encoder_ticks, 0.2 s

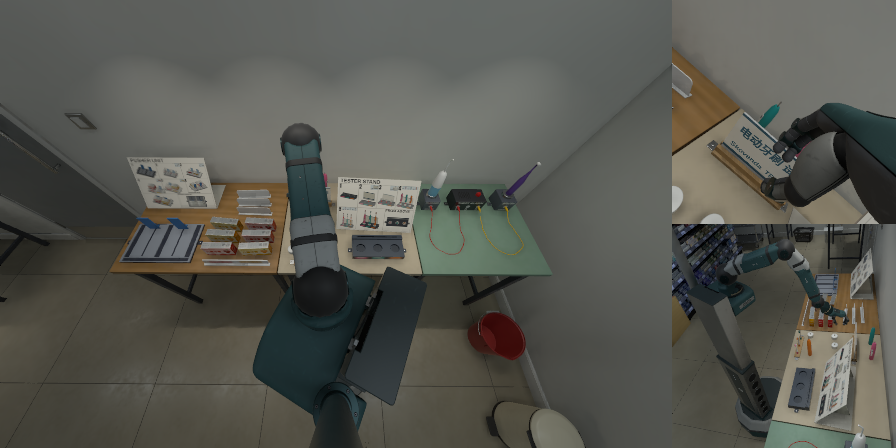R joints 54 67 94 -24 7, 434 -488 224, 12 -5 -99, 50 -86 10, 31, tips 15 24 124, 24 70 125, 6 70 125. Torso joints 980. Base. Head -64 57. Camera -29 110 1098, 24 -48 -84, -90 -44 0
2666,2812,3116,1772,2125,31,15,24,124,24,70,125,6,70,125,980,0,0,2048,1322,2701

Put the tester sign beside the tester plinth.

2682,2856,2963,1909,2129,32,14,23,124,24,71,125,6,70,125,980,0,0,2048,1322,2701
